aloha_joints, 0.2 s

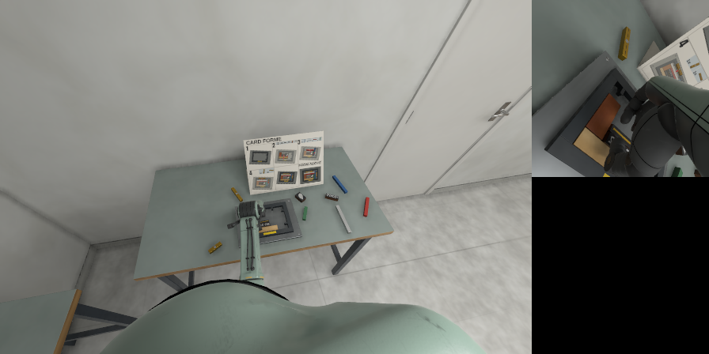R joints 27 6 90 -11 -69 -10, 516 -261 33, -27 -18 -94, 91 -36 -19, 15, tips 23 32 129, 23 80 131, 8 53 89, -13 48 80. Torso joints 843. Base. Head -31 50. Camera 96 -40 939, 55 -34 -77, -52 -85 0
[0.466, 0.112, 1.573, -0.191, -1.207, -0.180, 0.13, 0.023, 0.032, 0.129, 0.023, 0.080, 0.131, 0.008, 0.053, 0.089, -0.013, 0.048, 0.080, 0.843, 0.000, 0.000, 0.000, -0.550, 0.873]

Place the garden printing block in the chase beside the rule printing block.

[0.466, 0.113, 1.616, -0.188, -1.249, -0.189, 0.13, 0.023, 0.032, 0.129, 0.023, 0.080, 0.131, 0.008, 0.053, 0.090, -0.013, 0.048, 0.080, 0.843, 0.000, 0.000, 0.000, -0.550, 0.874]
